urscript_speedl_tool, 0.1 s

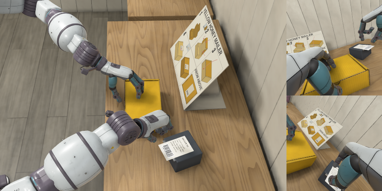R 80 1051 771, 21 97 14, 79 -25 56, 17, tips 21 32 153, 23 84 155, 9 54 93. L -38 1105 1006, 31 89 -34, -95 32 -3, 64, tips 21 -14 153, 30 -97 154, 5 -98 155. Base. Camera 1197, 1 74 68, 100 -2 0

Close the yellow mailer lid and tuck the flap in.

speedl(in_tool([-0.063, -0.091, 0.019, -0.53, -0.20, 0.47]), a=5) # right
rq_move(218) # right
set_thumb([0.000, 0.000, 0.000]) # right
set_index([0.000, 0.000, 0.000]) # right
set_middle([0.000, 0.000, 0.000]) # right
speedl(in_tool([0.000, 0.000, 0.000, 0.00, 0.00, 0.00]), a=5) # left
rq_move(118) # left
set_thumb([0.000, 0.000, 0.000]) # left
set_index([0.000, 0.000, 0.000]) # left
set_middle([0.000, 0.000, 0.000]) # left
set_base([0.000, 0.000, 0.00])
